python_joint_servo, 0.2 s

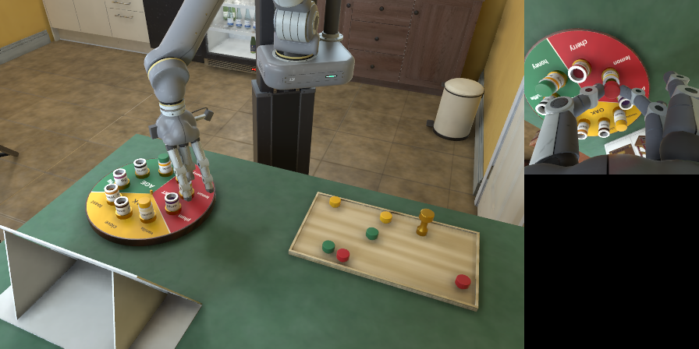R joints 32 36 -19 105 8 48 -97, 438 -388 105, 5 1 -100, 93 36 5, 21, tips 0 -23 174, 30 95 176, 0 21 177, -30 98 176. Torso joints 821. Base. Camera 1351 -338 769, -78 14 -60, 18 98 -1
arm.servo_j([0.560, 0.622, -0.327, 1.837, 0.137, 0.837, -1.686])
arm.gripper.move(0.021)
arm.move_thumb(0.000, -0.023, 0.174)
arm.move_index(0.030, 0.095, 0.176)
arm.move_middle(0.000, 0.021, 0.177)
arm.move_ring(-0.030, 0.098, 0.176)
torso.move(0.821)
base.move(0.000, 0.000, 0.000)

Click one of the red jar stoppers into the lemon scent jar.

arm.servo_j([0.562, 0.628, -0.324, 1.836, 0.142, 0.830, -1.686])
arm.gripper.move(0.006)
arm.move_thumb(0.000, 0.014, 0.154)
arm.move_middle(0.000, -0.034, 0.139)
arm.move_ring(-0.030, 0.097, 0.176)
